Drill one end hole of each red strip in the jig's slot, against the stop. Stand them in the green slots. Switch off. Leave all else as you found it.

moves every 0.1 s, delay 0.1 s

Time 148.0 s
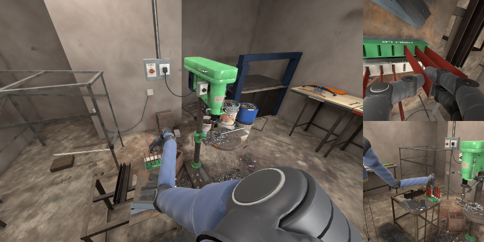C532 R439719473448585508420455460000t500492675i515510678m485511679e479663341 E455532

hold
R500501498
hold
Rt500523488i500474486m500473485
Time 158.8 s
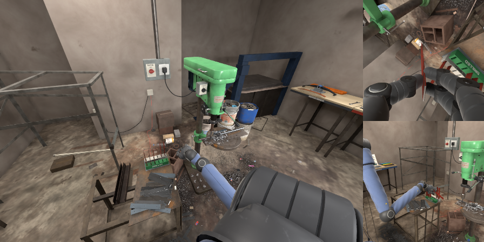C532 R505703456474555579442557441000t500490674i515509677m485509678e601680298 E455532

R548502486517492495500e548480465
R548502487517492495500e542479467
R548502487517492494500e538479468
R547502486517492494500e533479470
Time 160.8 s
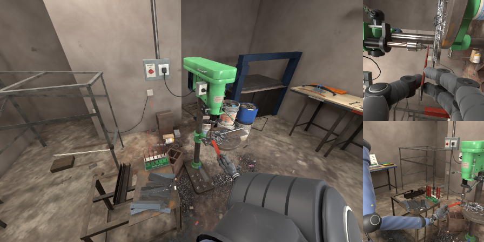C532 R580713452463492592498600508000t500490675i515509677m485509677e632661278 E455532

R499498499501501500500
hold
hold
hold
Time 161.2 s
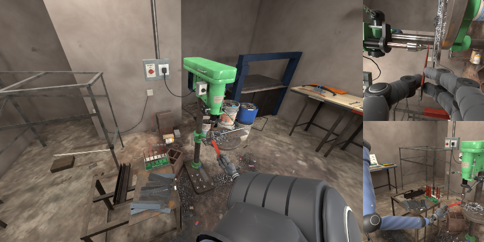C532 R580713452464491593499600509000t500490675i515509677m485509677e632662278 E455532

hold
hold
R499499500
hold
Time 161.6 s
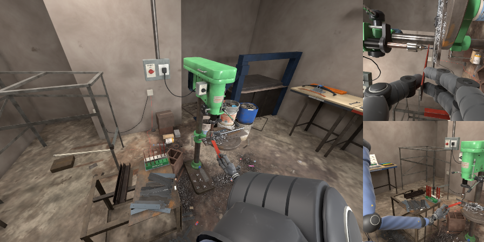C532 R580713452464491593499600509000t500490675i515509677m485509677e632662278 E455532

hold
hold
hold
hold
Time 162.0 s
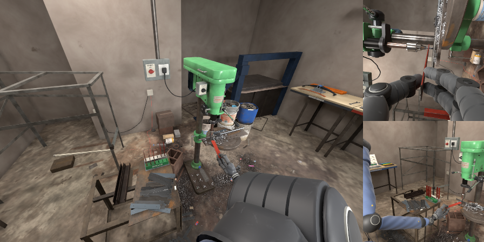C532 R580713452464491593499600509000t500490675i515509677m485509677e631662278 E455532

hold
hold
hold
hold
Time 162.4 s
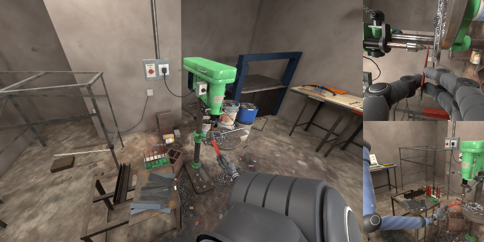C532 R580713452464491593499600509000t500490675i515509677m485509677e631662278 E455532

hold
hold
hold
hold
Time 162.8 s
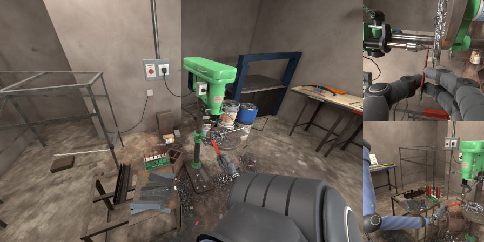C532 R580713452464491593499600509000t500490675i515509677m485509677e631662278 E455532

hold
hold
hold
hold
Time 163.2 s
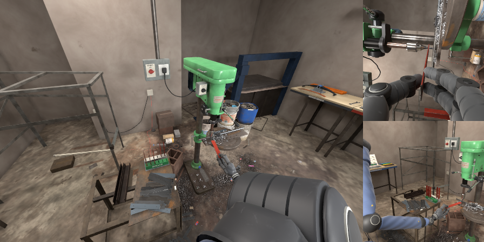C532 R580713452464491593499600509000t500490675i515509677m485509677e631662278 E455532

hold
hold
Rt500523488i500476487m500478489
R500498500500500500500
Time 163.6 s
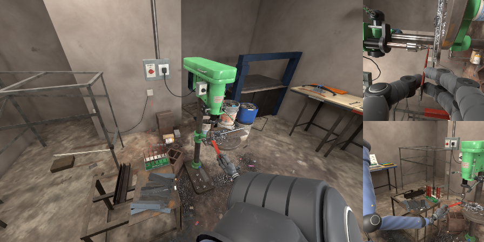C532 R580713452464491593499600509000t500490675i515509677m485509677e631662278 E455532

R502497501498499499500
R503499501497499498500
R502505500498499498500
R500510499499499498500
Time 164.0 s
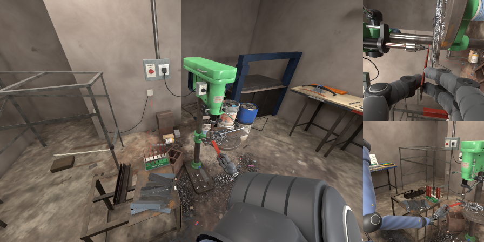C532 R581713453463495593500600505000t500489675i515509677m485509677e634659279 E455532

R499511499
R499510499
R498508499500500500500
R498505499499500500500
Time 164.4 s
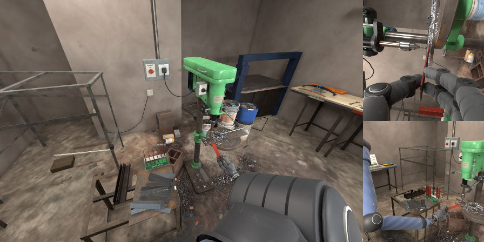C532 R581719453462496592501600504000t500489675i515509677m485509677e633661281 E455532

R499502500499499500500
R503500503500496500500
R511499509500490500500
R517499514500486500500
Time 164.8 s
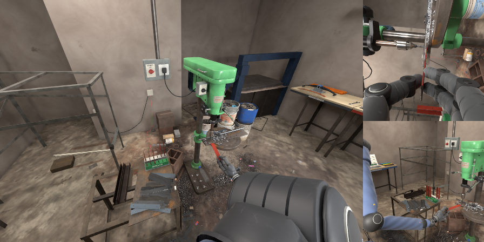C532 R581720454458497591501600504000t500489675i515509677m485509677e635658285 E455532

R517499519500487501500
R511499522500491502500
R503499522500495502500
R497500520501498502500
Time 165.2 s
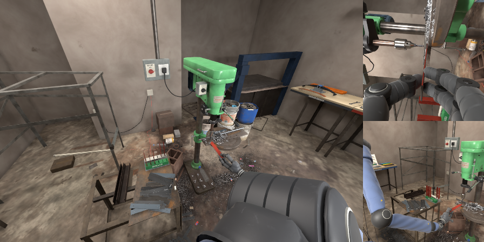C532 R587721462444496583498600504000t500489675i515509677m485509677e636654298 E455532

R495500517501500502500
R495500514
R497499511
R498498507
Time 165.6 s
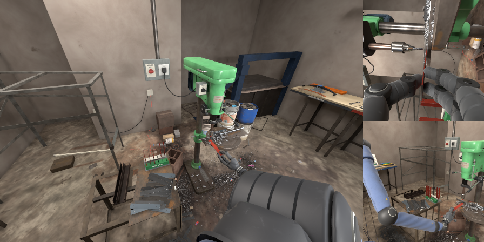C532 R585721469443494582496600504000t500489675i515509677m485509677e632656305 E455532

hold
R499498500
hold
hold
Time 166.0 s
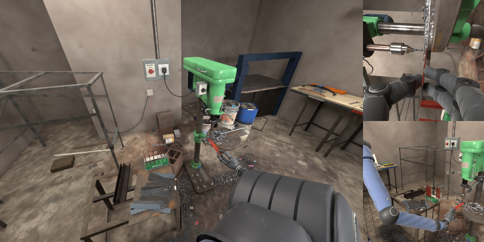C532 R585722470444494582496600504000t500489675i515509677m485509677e631656306 E455532

Rt500520490i500480489m500481490
Rt500508496i500491496m500492496
Rt500499500i500501500m500501500
Rt500498500i500502500m500502500
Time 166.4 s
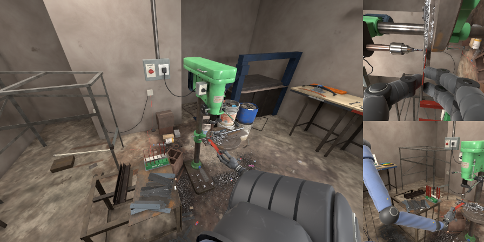C532 R585722470444494582496600504000t500489675i515509677m485509677e631656306 E455532

Rt500497500i500503500m500503500
Rt500497500i500504500m500503500
Rt500497500m500503500
R500498499t500499500m500503500
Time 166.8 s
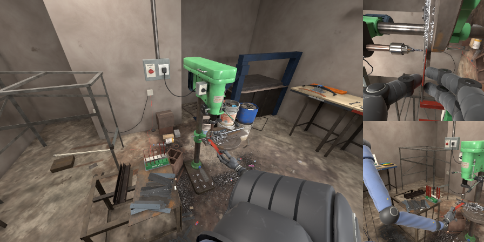C532 R585722470444494582496600504005t500485675i515513677m485513678e631656305 E455532

Rt500499500i500502500m500503500
R501498495t500493501i500508500m500511500
R503499489t500492501i500509500
R506499480t500493501m500507500
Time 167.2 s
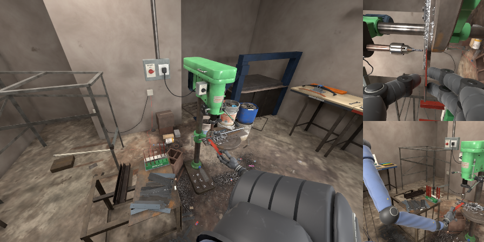C532 R585721469444494582496600504015t500481676i515518678m485520678e632656304 E455532

R509498473t500496500m500502500e506501480
R513494471t500498500
R516488471501500501500
R519475482502501501500
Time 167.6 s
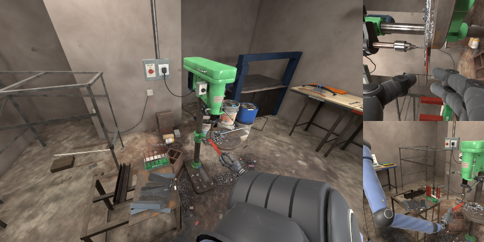C532 R590720459444494583496600504026t500476676i515524678m485524678e638654293 E455532

R521464494502501502500
R522454505503501502500
R523451509503502502500e512487497
R522449511503502501500e511488497
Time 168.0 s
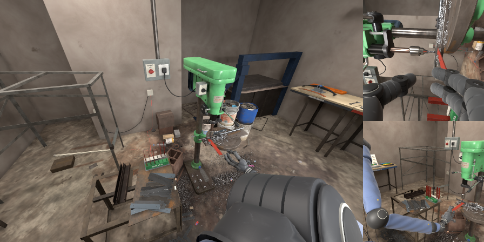C532 R599705457446491583494600507026t500475676i515524678m485524678e645647288 E455532

R522448511503502501500e510488498
R522448511503503502500e510487500
R522449510503503502500e509487501
R522449510504502502500e508488502
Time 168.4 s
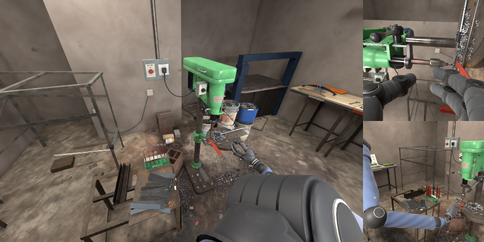C532 R609683462449487585492599511026t500475676i515524678m485524678e651639287 E455532

R522450511504502502500e507490504
R517456514503502502500e505492508
R512461518502502501500e502495514
R503473524502502501500e496500522
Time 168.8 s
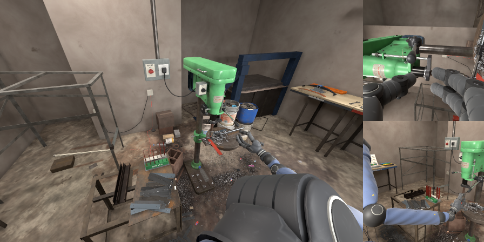C532 R618664468451482586490598515026t500475676i515524678m485524678e654634289 E455532

R496486528e492505529
R491493529e490507531
R490494526
R492494519
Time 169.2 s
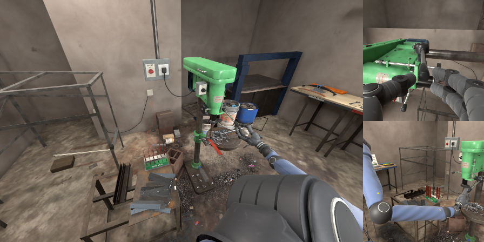C532 R616658480453481586490598516026t500475676i515524678m485524678e651635299 E455532

R494495512
R497497506
hold
R499498499
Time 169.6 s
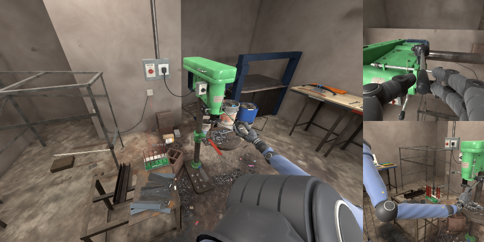C532 R615657485453481586490598516026t500475676i515524678m485524678e651635302 E455532

hold
hold
hold
R499501500501500500500t500502500i500498500m500499500
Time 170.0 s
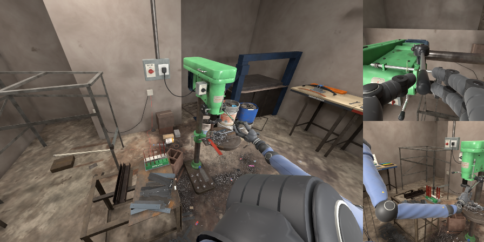C532 R614657485453481586490598516026t500475676i515524678m485524678e651635302 E455532

R499504501t500504500i500496500m500496500
R498509502502500501500
R497515504502500501500t500499500i500496500m500496500
R496523507503500502500t500499500i500496501m500496501
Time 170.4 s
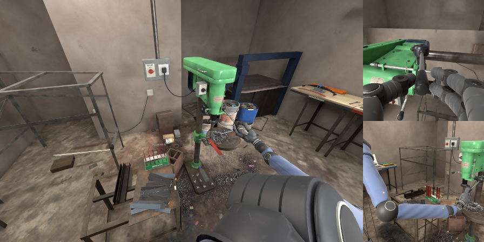C532 R614660486453478586489598519022t500476677i515520678m485521678e647638305 E455532

R495527510504500502500i500496501m500496501
R494529512504500502500i500495500m500496500
R494527513503500502500i500494500m500494500
R495520511503500501500i500494499m500494499
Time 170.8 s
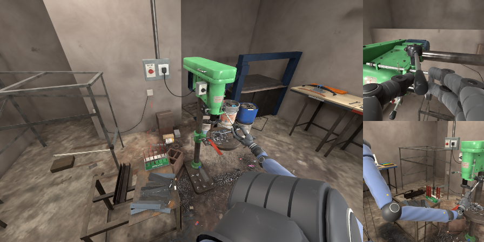C532 R613671490453472584486596524021t500473677i515516678m485517678e637648312 E455532

R496513508502500501500i500494500m500495500
R497507504i500495500m500495500
R498504502500501500500i500495500m500495500
R498502502i500499500m500499500
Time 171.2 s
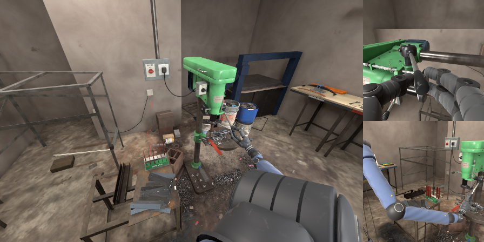C532 R612676493454469583484595527016t500472677i515509678m485511679e632651316 E455532

R498502503500500500500t500511496i500495497m500495497
R498502503t500518494i500491495m500490495
R498503503500500500500t500523492i500488494m500486493
R498503502t500521492
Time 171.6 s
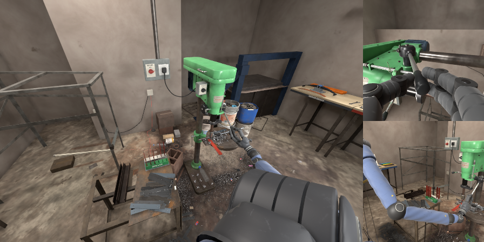C532 R611678494454468583484595527011t500474677i515504676m485510678e630652318 E455532

R498503502500500500500i500492496m500485493
R498503501500500500500
R498503502500500500500
R498504503500500500500i500493497
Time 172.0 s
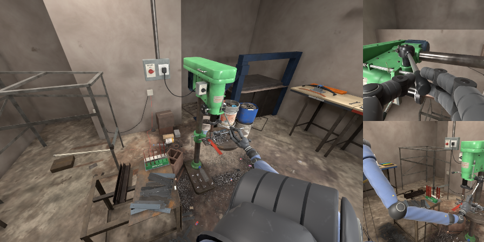C532 R611679495454467583484594529009t500474676i515503675m485510678e628653320 E455532

R498505503i500493497m500487494
R498506504499500500500
R498507504499500500500
R498507504499500500500
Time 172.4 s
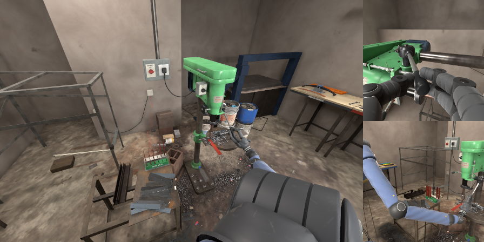C532 R611680496454466582483594530009t500473676i515501675m485509677e626654323 E455532

R498507505499500500500
R497507505
R497507505
R497506505499500500500
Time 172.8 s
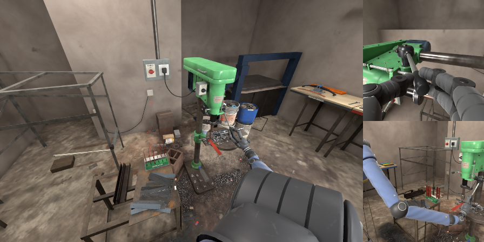C532 R611681497455465582482593531009t500473676i515501675m485509677e624655325 E455532

R498506505
R497506505
R497505505
R498506505499500500500
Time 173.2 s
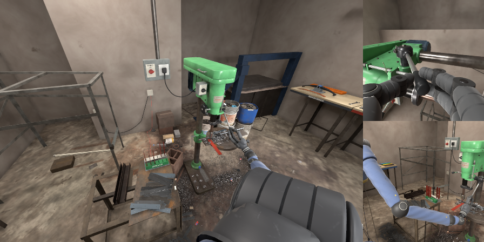C532 R610682498455464581482593532010t500473676i515501675m485509677e622656327 E455532

R498506505
R497506505
R497506505
R497506505499500500500
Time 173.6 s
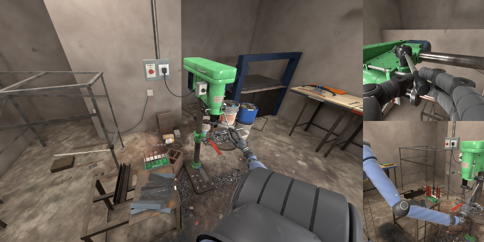C532 R610684499455463581481593532010t500473676i515501675m485509678e620656329 E455532

R497506505
R497506506
R497506506
R497506506
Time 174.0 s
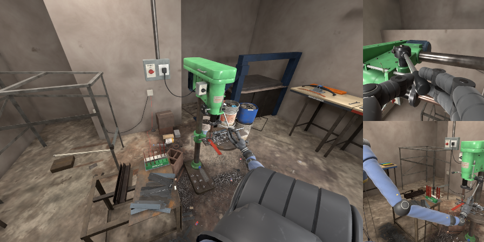C532 R609685501455461581481592533010t500473676i515501675m485509678e618657331 E455532

R497507507499500500500
R497507508
R496508508499500500500
R496507508
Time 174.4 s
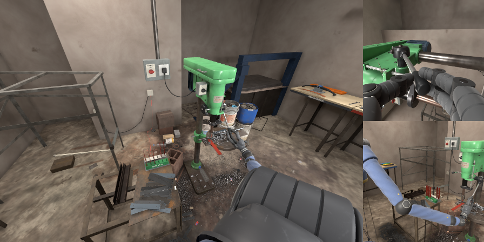C532 R609687503455460580480592534010t500474676i515502675m485510678e613657336 E455532

R497504504t500520493i500492495m500484492
hold
hold
R501496495
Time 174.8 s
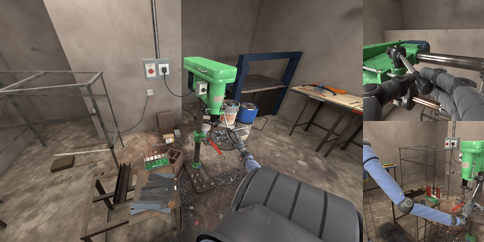C532 R608688504456460580480592534010t500475676i515503675m485512679e612657336 E455532

R502492492498500499500t500527489i500485492m500477488
R504487488496500498500t500529488i500483491m500475487
R505482483496500498500t500522492i500487494m500481491
R506477480495500498500t500507498i500496498m500493498
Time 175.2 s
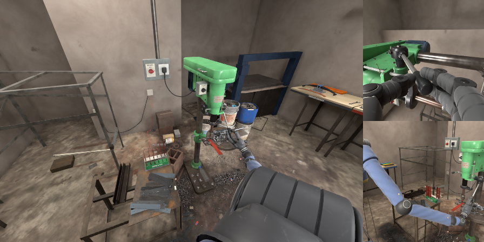C532 R609685500455463581481593532009t500476675i515503675m485512678e621656327 E455532

R506474480495500497500t500499500i500501500m500501500e531487470
R506469479495500497500t500498499i500503500m500503500e533483470
R506466479495499497500t500497499i500505500m500504500e534479473
R505464480495499497500t500497500i500506501m500505500e534475476
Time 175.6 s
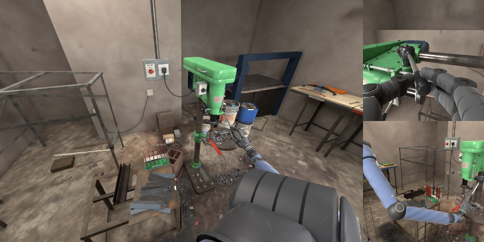C532 R612675492454471584485596525014t500472676i515504675m485513678e636648313 E455532

R504464483496500497500t500498500
R503468486496500498500
R503472488497499498500
R504480487498499499500
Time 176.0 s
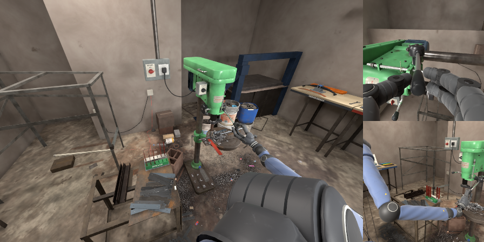C532 R614661486453478586489598518022t500468676i515508676m485517679e648637304 E455532

R505488484499500499500t500501500i500504502m500498499
R507496478t500504499i500509501m500500498
R508502471t500509498i500496499m500491497
R507510467500499500500t500512497i500489497m500489497
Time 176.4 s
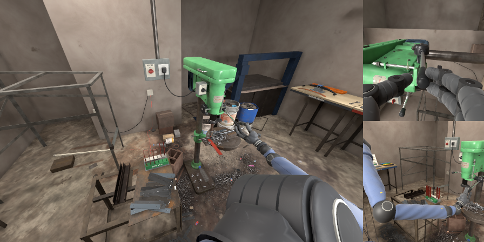C532 R617658478453481586490598516022t500470676i515515677m485516677e653634294 E455532

R504518468t500513496i500494497m500493497
R495529473t500501502i500512502m500511502
R486537480500498500500
R479542485500497500500
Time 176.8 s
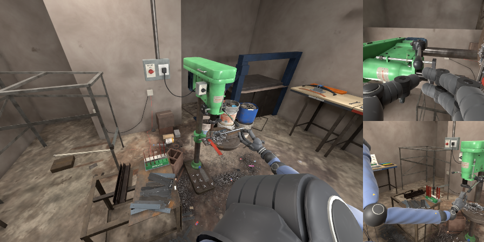C532 R617668466452481586490598516010t500480674i515513676m485513676e652638287 E455532

R476545487500497499500
R476547487e480525504
R475546488500498499500e479525505
R475546487499497499500e480523506
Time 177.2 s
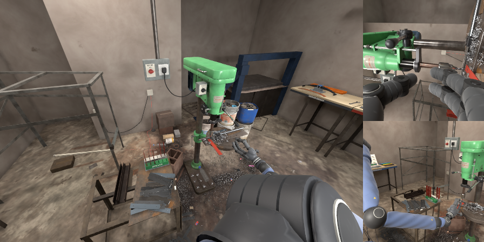C532 R607687460449481584490598516021t500477676i515521678m485521678e645647287 E455532

R476545487e481520507
R477546488499498499500e480520508
R477544490499498499500
R479539494499498499500
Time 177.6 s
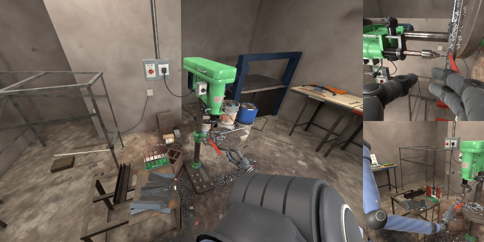C532 R598707455446482582490598515022t500477676i515521678m485521678e637655289 E455532

R481534498
R486525501
R491516502
R495506501
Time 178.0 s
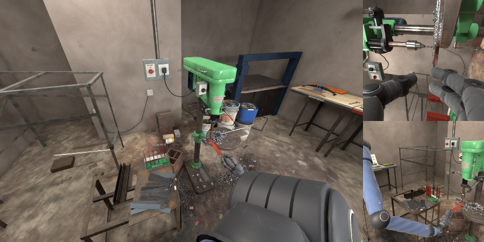C532 R591721455445483582490598515022t500477676i515521678m485521678e630661293 E455532

R499501500
hold
hold
hold
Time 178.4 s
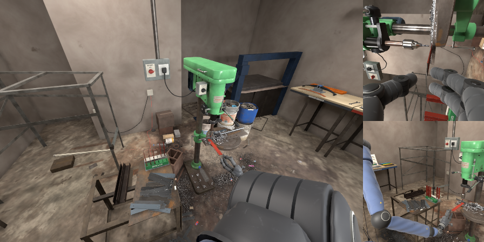C532 R590722455445483582490599514022t500477676i515521678m485521678e630661293 E455532

hold
hold
hold
hold
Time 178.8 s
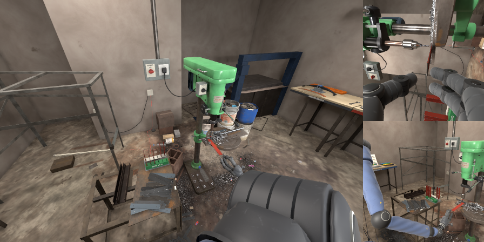C532 R590722455445483582491599514022t500477676i515521678m485521678e630661293 E455532

R498499504
R496499510t500503500i500496500m500496500
R494499516t500503499i500497499m500498499
R493499519500500499500t500512496i500490497m500491497
